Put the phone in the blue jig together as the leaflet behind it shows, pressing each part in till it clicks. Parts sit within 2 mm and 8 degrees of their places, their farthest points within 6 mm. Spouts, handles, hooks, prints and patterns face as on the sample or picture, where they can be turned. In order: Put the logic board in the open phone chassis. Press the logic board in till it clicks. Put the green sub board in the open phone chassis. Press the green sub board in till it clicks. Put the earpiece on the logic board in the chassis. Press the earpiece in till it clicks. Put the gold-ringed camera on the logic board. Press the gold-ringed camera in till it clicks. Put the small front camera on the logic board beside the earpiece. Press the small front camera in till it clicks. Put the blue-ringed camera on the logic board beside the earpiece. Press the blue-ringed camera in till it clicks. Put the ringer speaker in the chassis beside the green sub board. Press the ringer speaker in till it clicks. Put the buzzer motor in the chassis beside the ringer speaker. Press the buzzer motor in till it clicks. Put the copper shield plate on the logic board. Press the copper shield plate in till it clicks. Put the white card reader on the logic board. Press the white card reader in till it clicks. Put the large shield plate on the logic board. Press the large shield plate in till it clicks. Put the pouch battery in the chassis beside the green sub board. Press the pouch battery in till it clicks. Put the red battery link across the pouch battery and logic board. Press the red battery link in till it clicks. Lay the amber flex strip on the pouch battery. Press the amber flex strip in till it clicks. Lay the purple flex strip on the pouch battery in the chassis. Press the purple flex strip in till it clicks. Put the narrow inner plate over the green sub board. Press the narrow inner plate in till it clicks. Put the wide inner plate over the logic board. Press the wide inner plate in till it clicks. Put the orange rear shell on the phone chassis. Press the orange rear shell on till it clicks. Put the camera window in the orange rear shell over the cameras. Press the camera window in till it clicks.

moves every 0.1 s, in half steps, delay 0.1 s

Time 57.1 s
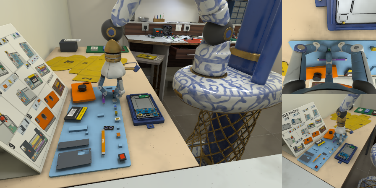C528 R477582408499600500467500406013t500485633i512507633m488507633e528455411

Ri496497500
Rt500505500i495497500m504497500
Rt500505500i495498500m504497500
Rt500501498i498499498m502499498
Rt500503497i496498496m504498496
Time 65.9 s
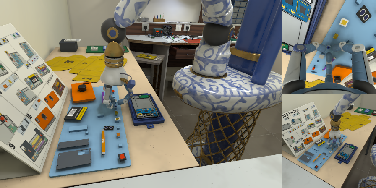C528 R481579387499600499402499481017t500484633i514508633m486508633e537458394

R500512500
R500508500500500500500
hold
hold
Rt500503500i497499500m503498500
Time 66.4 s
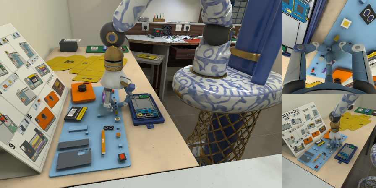C528 R481582387500600500402500480017t500484633i514508633m486508633e536459393

Rt500505500i495498500m505497500
Rt500505500i495497500
Rt500505500i495497500m505497500
Rt500500499i499499499m501499499
Rt500502498i496498497m504498497
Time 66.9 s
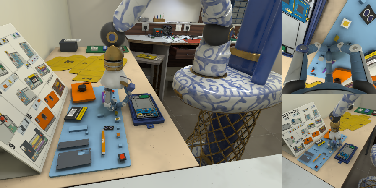C528 R481582387500600500402500480008t500489634i510506634m490506634e536459393

Ri496498496m504498496
hold
hold
R500494500
R504486499
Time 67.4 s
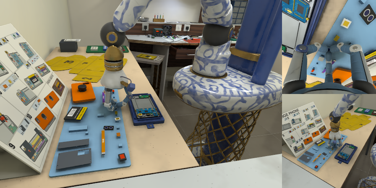C528 R481582387500600500402500480007t500488633i510506632m490505633e536459393

R518480492
R534478483
R556482473
R573484466
R582488461
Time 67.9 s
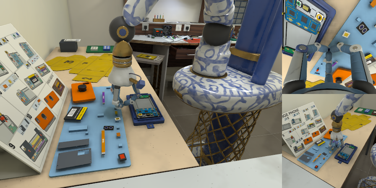C528 R490577382499600500402499480007t500488633i510506632m490505633e542455394

R580490461e556480490
R565496468
R548502478
R524512490
R507514496
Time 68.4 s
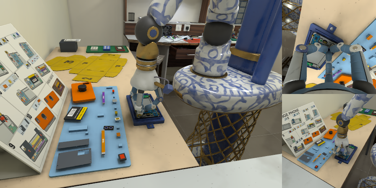C528 R507576374499600500402500480007t500488633i510506632m490505633e555450392

R502510499500498500500
hold
hold
R498500501
hold
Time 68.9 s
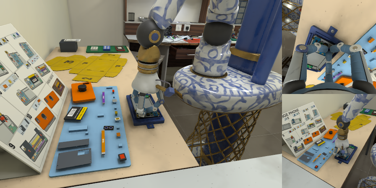C528 R507578374499600500402499479007t500488633i510506632m490505633e554451391

hold
hold
R499500498499502498500
R497500497497504497500
R497504497
R499506498
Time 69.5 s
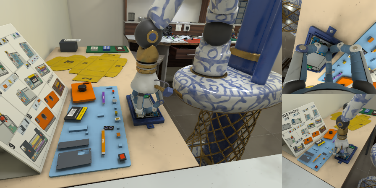C528 R507578373501600499402501481007t500488633i510506632m490505633e553451391

R500506500t500503497i497498498m504499498
R500504500t500502498m503499498
Rt500501500i499499500m501500500
R500502500t500499501i501500500m499500500
Rt500498501i501501500
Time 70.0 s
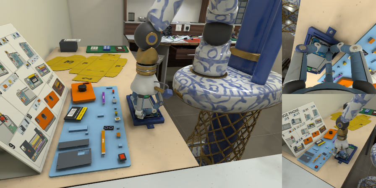C528 R507579373501600499402501481008t500488633i510506633m490506633e552452391

Rt500497500i502501500m498501500
Ri502502500m497502500
Ri502501500
Rt500499500
R500498500
R500494500
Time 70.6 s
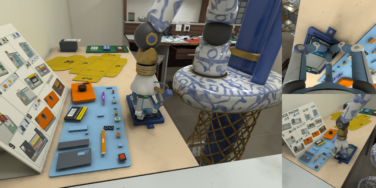C528 R507580373501600499402501481014t500485633i513507633m487507633e552452391

R500490500
hold
hold
hold
R500498500t500505500i496498500m505498500
R501496502
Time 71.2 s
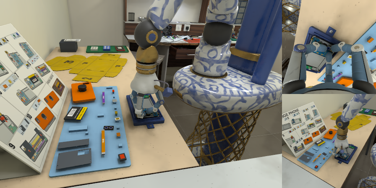C528 R507578373501600499402501481014t500485633i513507633m487507633e553451391

Rt500505500i496497500m505497500
R503498501499500503500t500505500i495497500m505497500
Rt500505500m505497500
Rt500505500i495498500
R500506500t500503498i496498497m504497497
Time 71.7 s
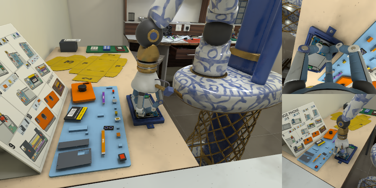C528 R507578373500600498402499481000t500492633i507504633m493504634e554450392

R500510500t500504497i495497496m505497496
R501510502
R501510502t500506496i492495494m508495494
R500514500t500511492i485491488m515491488
R500516500t500516488i479488481m520487481
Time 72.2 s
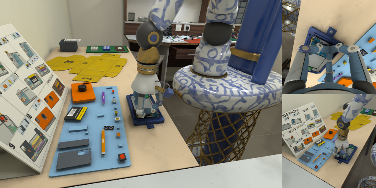C528 R507579373499600498402499481000t500493633i507504633m494505633e553451391

R500520500
R500520500m519488483
R500524500
R500528500i481489483
hold
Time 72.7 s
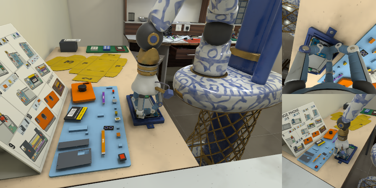C528 R507580373499600498402499481000t500494631i506503631m495504631e552452391

R500528500
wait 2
R500506500
R500486500t500514491i481489484m518489484
R500478500t500507494i488493489m511493489
R499474496t500494500i501501497m497500497
R493482479500498500500t500487500i511507500m488506500
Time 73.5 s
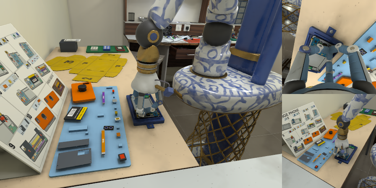C528 R507578373500600498402499481000t500495632i506503632m495504632e554450392

R486490458500496500500t500486502i512507501m487507501
R478494432500492500500
R471498411500490500500
R467502393500490500500
R465506385501490502500
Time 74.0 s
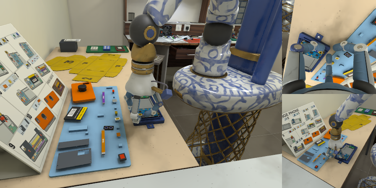C528 R502575360500600499403500476025t500479633i518510632m482510632e554454387

R464508390501488502500
R467510399500490500500e485562448
R474510420498492501500
R481512443498494501500
R490514470
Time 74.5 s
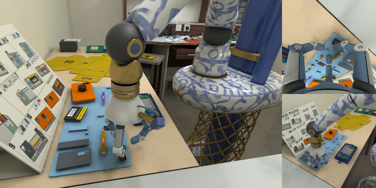C528 R494577333500600500405500467026t500479633i518510633m482511632e549469372

R497516490
hold
hold
hold
hold
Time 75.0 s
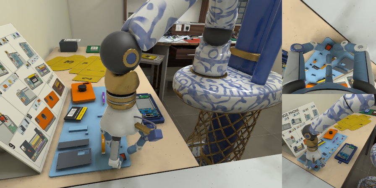C528 R492579329500600499406500466026t500479633i518510633m482511632e548473370

hold
R496506501
R496510501501498502500
R496512501
R498510501
R500506500
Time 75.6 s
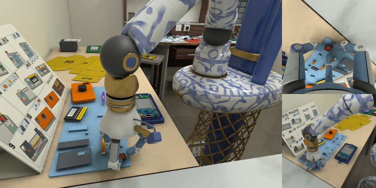C528 R492581329499600500406499465026t500479633i518510633m482511632e547474370

hold
Rt500504500i497499500m502499500
Rt500506500i496498500m504498500
Ri496498500
Rt500504500i496498500m504498500
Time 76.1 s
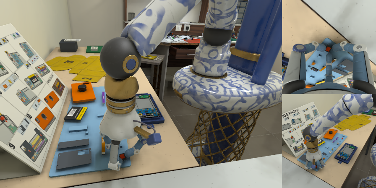C528 R492582329499600500406499465020t500483633i516509633m484509632e547474370

Rt500504500i496498500m504498500
Rt500500499i499499499m500499499
Rt500501497i496498496m503498497
Rt500502497
Ri496498497
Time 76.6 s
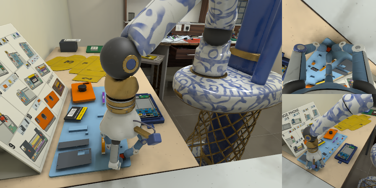C528 R492582329499600500406499465017t500484632i514508633m485508632e547474370

Rt500502499i496498498
hold
hold
R499494503
R500488506
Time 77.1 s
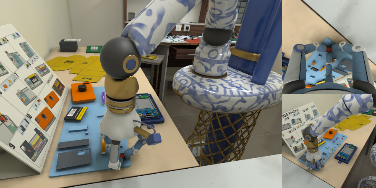C528 R492582329499600500406499465017t500484632i515508633m485508632e547474370

R502486525500502500500
R504488545500504500500
R507488573500504500500
R508488596500506500500
R510488615499506498500
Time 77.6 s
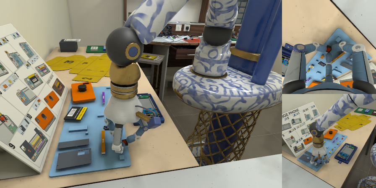C528 R493579339499600499405499467017t500484632i515508633m485508632e548468375

R511490625499506498500
R510490629500506500500
R511492631502508499500
R510494629502508499500e499464555
R510496627502506499500e496470554
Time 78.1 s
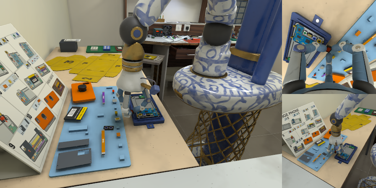C528 R496576375499600498403498474017t500484632i515508633m485508632e548453391

R510498621502506499500e494476552
R511500610501506497500
R507502586
R505504561502504499500
R502510533
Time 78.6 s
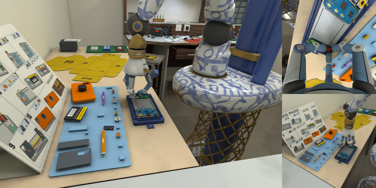C528 R499576401499600498402499478017t500484632i515508633m485508632e546447405

R502514512
hold
hold
hold
hold
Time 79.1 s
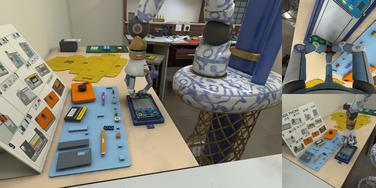C528 R499578405499600499402499479017t500484632i515508633m485508632e545447406

hold
R502500499499498504500
R503500497500496506500
R503504497
R502508499
R501510502
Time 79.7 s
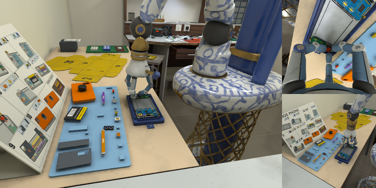C528 R500579404496600499403496478017t500484632i515508633m485508632e545447406

Rt500501499i497498498
R500502500t500501500i499499500m501500500
Rt500499500i501500500m499500500
Rt500498500i501501500m498501500
Rt500497500i502502500
